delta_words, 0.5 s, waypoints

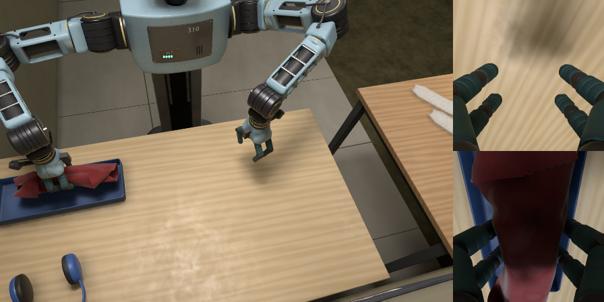R -420 876 403, 0 100 0, -26 0 97, 44, tips 18 -27 130, 19 33 131, -19 31 132, -19 -30 131. L 142 832 509, 0 100 0, 57 0 -82, 61, tips 18 38 131, 19 -38 131, -19 -38 131, -19 38 131. Base. Camera 964, 6 86 51, 100 -7 0

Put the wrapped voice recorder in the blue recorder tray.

R right 2 down 19 near 4 tipaway 0 close 15t500527490i500456482m500457481r500541481 L right 0 tipaway 0 open 1t501501500i500499500m500500500r500501500
